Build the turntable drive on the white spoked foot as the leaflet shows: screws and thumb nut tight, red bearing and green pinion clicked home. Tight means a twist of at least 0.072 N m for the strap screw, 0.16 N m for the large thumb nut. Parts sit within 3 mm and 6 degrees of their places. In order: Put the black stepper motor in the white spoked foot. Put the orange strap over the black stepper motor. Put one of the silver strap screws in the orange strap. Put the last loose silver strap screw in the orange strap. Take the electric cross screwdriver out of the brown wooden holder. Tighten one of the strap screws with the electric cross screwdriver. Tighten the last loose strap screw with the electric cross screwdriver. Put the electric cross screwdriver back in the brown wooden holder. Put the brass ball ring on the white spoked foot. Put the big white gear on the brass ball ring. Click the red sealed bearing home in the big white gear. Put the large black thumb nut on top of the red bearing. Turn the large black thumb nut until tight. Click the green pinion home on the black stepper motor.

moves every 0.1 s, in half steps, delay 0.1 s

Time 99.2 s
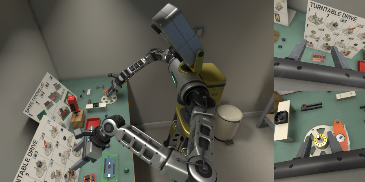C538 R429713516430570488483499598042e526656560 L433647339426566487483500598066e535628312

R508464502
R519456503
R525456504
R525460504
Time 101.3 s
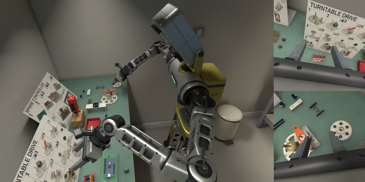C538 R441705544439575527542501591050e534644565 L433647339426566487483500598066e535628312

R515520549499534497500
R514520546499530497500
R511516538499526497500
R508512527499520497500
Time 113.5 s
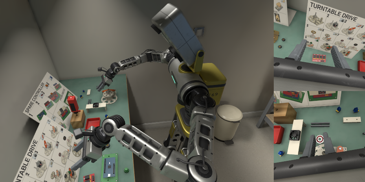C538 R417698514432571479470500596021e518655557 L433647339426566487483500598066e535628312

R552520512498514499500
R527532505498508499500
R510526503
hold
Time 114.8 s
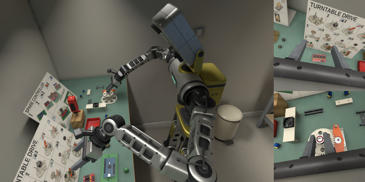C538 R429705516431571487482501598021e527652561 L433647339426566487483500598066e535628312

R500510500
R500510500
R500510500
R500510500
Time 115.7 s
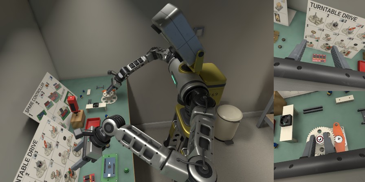C538 R429708516431571487482500598021e527654561 L433647339426566487483500598066e535628312

hold
hold
R500498500
R498492499500500500497
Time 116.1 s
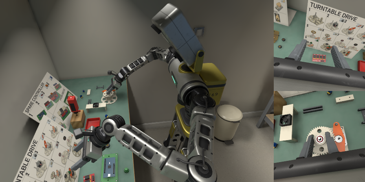C538 R429708517431571487482500598031e527654561 L433647339426566487483500598066e535628312

R498488499
R498488499
R500492500
hold
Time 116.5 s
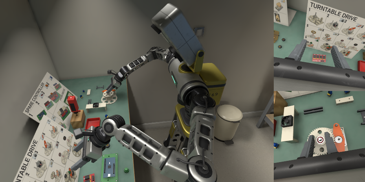C538 R429707516431571487482500598028e527653561 L433647339426566487483500598066e535628312

R499498502
R499500502500500500481
R500500500
hold
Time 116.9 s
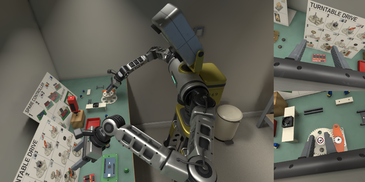C538 R429706517431571487482500598011e527653561 L433647339426566487483500598066e535628312

hold
hold
R500504500
R500506500
R500508500
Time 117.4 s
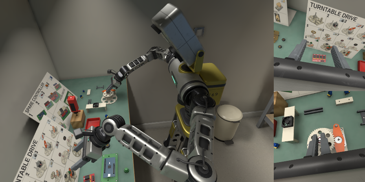C538 R429706516431571487482500598008e527653561 L433647339426566487483500598066e535628312

R500508500
R500508500
R500506500
R500508500
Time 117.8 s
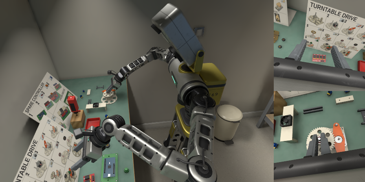C538 R429708516431571487482500598008e527654561 L433647339426566487483500598066e535628312

R500510500
R500512500
R500514500
R500518500
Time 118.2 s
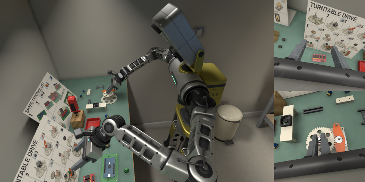C538 R429708516430570487482500598008e527654560 L433647339426566487483500598066e535628312

R500520500
R500522500
R502526501
R502528501e495504497
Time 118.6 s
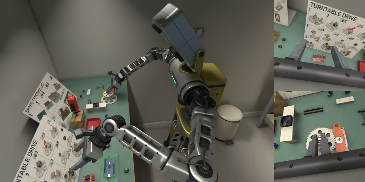C538 R429708516430570487482500598008e527654560 L433647339426566487483500598066e535628312

R497502501500500500500
R504502502500500496500
hold
R502504501
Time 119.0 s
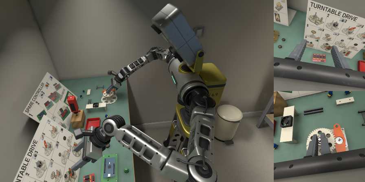C538 R428708516429569487482500598008e527654561 L433647339426566487483500598066e535629312

L500500500
hold
R500504500500500500522
R504494502501502498500
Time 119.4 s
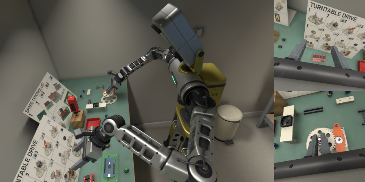C538 R429708516430570487482501598008e527653561 L433647339426566487483500598066e535628312

R505480503
R508464502
R519456503
R525454504
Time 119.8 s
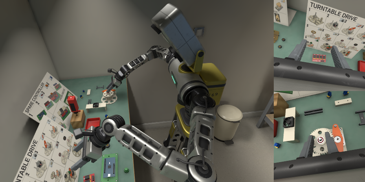C538 R430703517430571488483500599030e528651562 L433647339426566487483500598066e535628312

R525458504
R517474502
R506490501
R500498500
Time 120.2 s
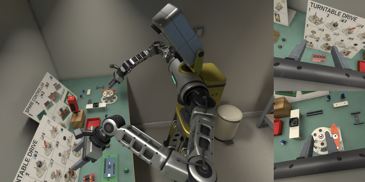C538 R435696517430571488483500599030e531644564 L433647339426566487483500598066e535628312

hold
R500500500500500500517
R501500480500494500500
R504500450500488500500
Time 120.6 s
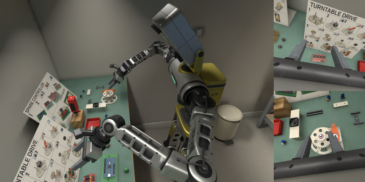C538 R435695517430571488483500599044e532644564 L433647339426566487483500598066e535628312

R506500421500482500500
R508500404500478500500
R509502394500476500500
R509502389500476500500
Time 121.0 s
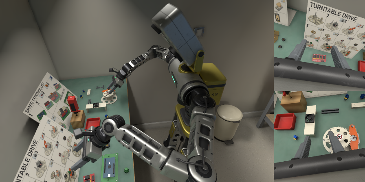C538 R436695502433571479471500596047e527651562 L433647339426566487482500598066e535628312

R509504389500476500500
R511506390500476500500
R511510390500474500500
R510512392499474502500
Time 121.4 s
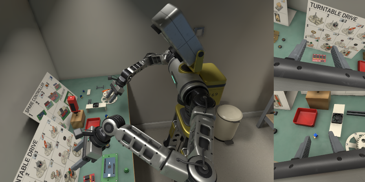C538 R438697475438571466451500587047e517662553 L433647339426566487482500598066e535628312

R510518392499476502500
R512520393500476500500e457530441
R511524395498476499500
R510528396498476499500
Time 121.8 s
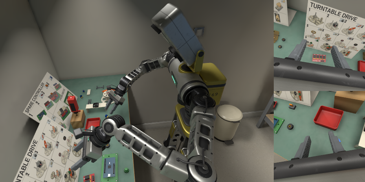C538 R441700451446571455436500577047e507670540 L433647339426566487482500598066e535628312

R513532396500476500500
R512532397499476502500
R512532402499476502500
R512532406500478500500
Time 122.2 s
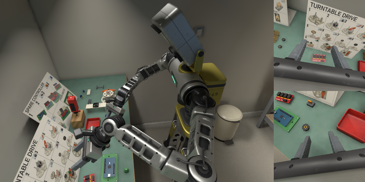C538 R443708429455570445423500564047e500676525 L433647339426566487482500598066e535628312

R509526419500482500500
R506520438500486500500
R505512462500492500500
R503506486498496499500
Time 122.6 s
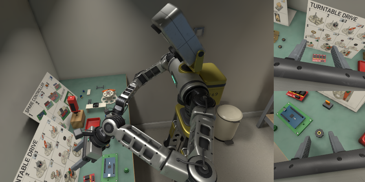C538 R445713413462570440416500554047e496679512 L433647339426566487482500598066e535628312

hold
R499500502
hold
R495510493
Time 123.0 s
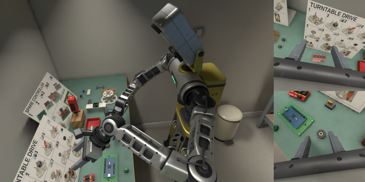C538 R445713412463570439415501553047e496679511 L433647339426566487483500598066e535628312

R487526482
R484536475501502503500
R483540477
R488536484
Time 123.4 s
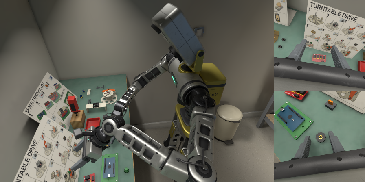C538 R442719408462570440415500553047e496680506 L433647339426566487482500598066e535628312

R491528491
R496518495e497498494
R499508497
hold
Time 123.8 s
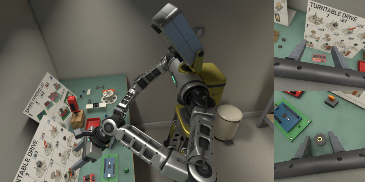C538 R441724406461570440415499553047e496681502 L433647339426566487483500598066e535628312

R502500501500500500460
R502500501500500500460
R500500500500500500460
hold
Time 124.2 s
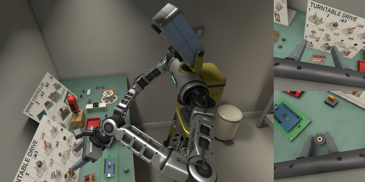C538 R441724406461570440416499554030e496681503 L433647339426566487483500598066e535628312

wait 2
R497476514500502500500
R495452534500506500500
R491450563500514500500
R489460587500520500500
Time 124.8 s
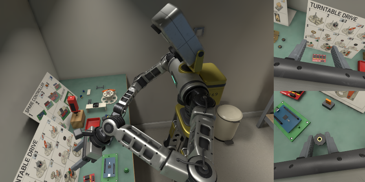C538 R440721408460570440416499555030e495680506 L433647339426566487483500598066e535628312

R488464603500522500500
R487464604500522500500
R487464604501522498500
R487466604501524498500
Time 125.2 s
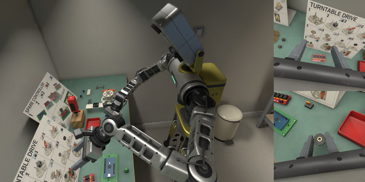C538 R438711430451570448427499568030e500678522 L433647339426566487483500598066e535628312

R486468606500524500500
R487472609500524500500e531468569
R487476609500522500500e532464567
R487478609500522500500e537466563
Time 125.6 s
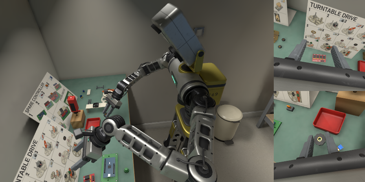C538 R435704451444570456438499578030e506672537 L433647339426566487483500598066e535628312

R489484610500524500500e540466556
R488488612500526500500e541462551
R488490612500524500500
R488494612500524500500
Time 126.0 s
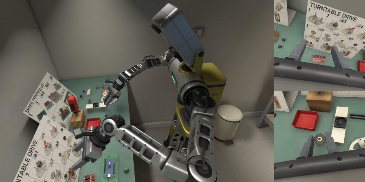C538 R432700478436570468455500589030e515664550 L433647339426566487483500598066e535628312

R488494612500524500500
R488496612501524498500
R490498604501522498500
R491502588502520501500
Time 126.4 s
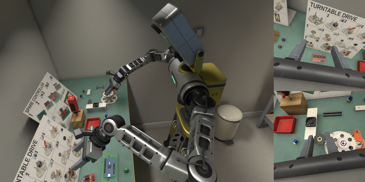C538 R430698502432570480472500596030e524656558 L433647339426566487483500598066e535628312

R494518558502514501500
R496532532
R499524511500502500500
R501508503
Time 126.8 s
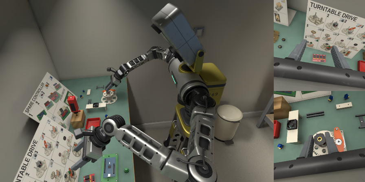C538 R429702516430570488482499598030e528653561 L433647339426566487483500598066e535628312

hold
R500500500
hold
R500504500
R501508498
